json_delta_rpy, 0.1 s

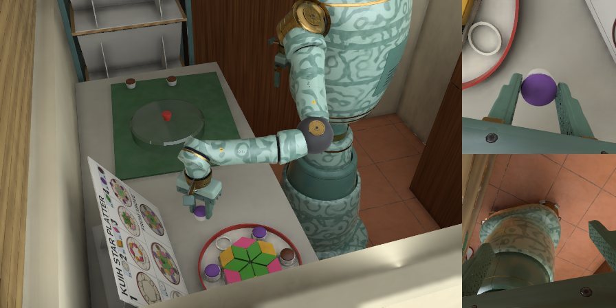R 293 -175 -8, 0 1 -100, 0 -100 -1, 110. L 98 655 79, 0 0 -100, 99 12 0, 40. Base. Camera -429 1288 1034, 41 -61 -67, -83 -56 0

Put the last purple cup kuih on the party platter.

{"left": {"position": {"x": -22.0, "y": 4.6, "z": 1.4}, "rotation": {"roll": 0.2, "pitch": -0.3, "yaw": 4.1}, "grip": 0.32}}
